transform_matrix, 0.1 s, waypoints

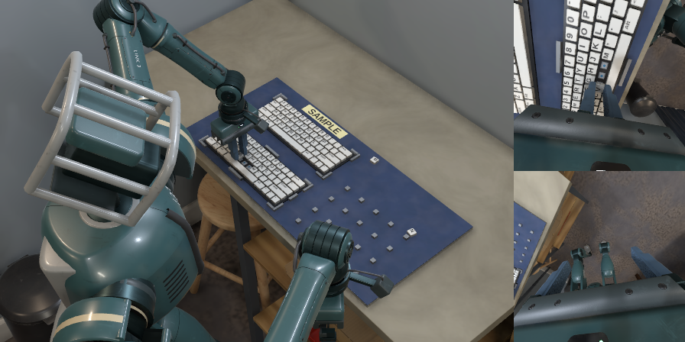R 390 -146 289, 0 0 -100, 0 -100 0, 110. L 182 500 39, 0 0 -100, -76 -65 0, 15. Base. Camera 385 -846 1395, -8 68 -72, 100 4 -7
right matrix: 1.000 -0.001 0.000 0.390 -0.001 -1.000 0.001 -0.146 0.000 -0.001 -1.000 0.289; gripper: 0.110
left matrix: 0.647 -0.763 0.001 0.182 -0.763 -0.647 0.000 0.500 0.001 0.000 -1.000 0.039; gripper: 0.015
base: 0.000 0.000 0.000

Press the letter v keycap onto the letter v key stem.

left matrix: 0.652 -0.758 -0.002 0.183 -0.758 -0.652 -0.002 0.501 0.000 0.003 -1.000 0.035; gripper: 0.011
